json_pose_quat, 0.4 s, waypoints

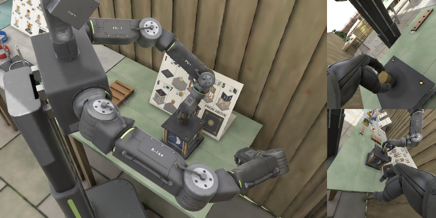R 504 -363 1054, 0 1 -100, -3 100 1, 18, tips 12 17 105, 13 61 105, 5 36 62, -8 33 55, -18 33 50. L 451 -27 992, 0 1 -100, 96 29 0, 36, tips 13 -15 105, 20 -63 105, 5 -64 105, -8 -34 53, -18 -34 47. Base. Camera 18 -744 2020, 27 59 -76, 91 -41 1
{"right": {"position": [0.504, -0.363, 1.054], "rotation": [0.000, -0.015, 1.000, 0.003], "gripper": 0.018, "thumb": [0.012, 0.017, 0.105], "index": [0.013, 0.061, 0.105], "middle": [0.005, 0.036, 0.062], "ring": [-0.008, 0.033, 0.055], "little": [-0.018, 0.033, 0.050]}, "left": {"position": [0.451, -0.027, 0.992], "rotation": [0.002, -0.596, -0.803, -0.003], "gripper": 0.036, "thumb": [0.013, -0.015, 0.105], "index": [0.020, -0.063, 0.105], "middle": [0.005, -0.064, 0.105], "ring": [-0.008, -0.034, 0.053], "little": [-0.018, -0.034, 0.047]}, "base": [0.000, 0.000, 0.000]}

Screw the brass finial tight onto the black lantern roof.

{"right": {"position": [0.504, -0.362, 1.054], "rotation": [0.000, -0.015, 1.000, 0.002], "thumb": [0.013, 0.017, 0.105]}, "left": {"position": [0.451, -0.026, 0.991], "rotation": [0.004, -0.426, -0.905, -0.004], "gripper": 0.035, "thumb": [0.013, -0.016, 0.105], "index": [0.020, -0.062, 0.105], "middle": [0.005, -0.063, 0.105], "ring": [-0.008, -0.034, 0.055], "little": [-0.018, -0.034, 0.049]}}
